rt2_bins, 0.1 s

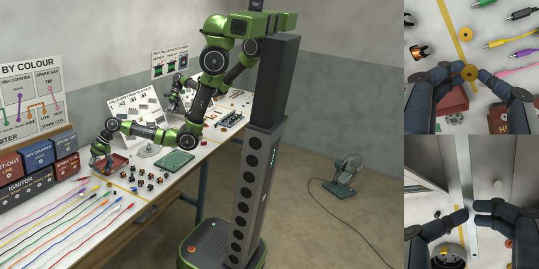R 641 -285 85, 0 -4 -100, 6 -100 4, 5, tips 0 -12 128, 12 10 130, -12 10 130. L 485 487 73, 0 0 -100, 36 93 0, 16, tips 0 16 144, 12 -18 146, -12 -16 146. Base. Camera -513 1310 914, 44 -78 -45, -84 -53 9

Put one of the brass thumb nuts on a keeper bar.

0 128 128 128 128 128 128 255 128 128 128 128 128 128 128 128 128 128 128 128 128 128 128 252 128 128 128 128 128 128 128 128 128 128 128 128
